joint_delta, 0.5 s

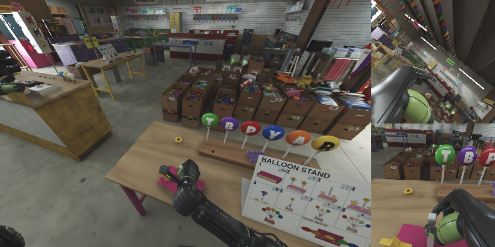R joints 20 6 -61 115 -28 -89 100, 428 55 166, 42 43 -80, 83 -53 15, 3, tips 16 34 124, 16 61 125, 7 45 63, -10 43 56, -22 42 51. L joints 16 47 60 142 72 -76 90, 332 367 622, 75 -66 5, -63 -73 -28, 96, tips 15 12 123, 21 -106 124, 4 -106 125, -13 -107 122, -28 -104 102. Torso joints 457. Base. Camera 107 9 698, 78 6 -63, 8 -100 0

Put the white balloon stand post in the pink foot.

R501509484488494513516497t501511496i501490497m500500500r500500500l501499500 B500500500
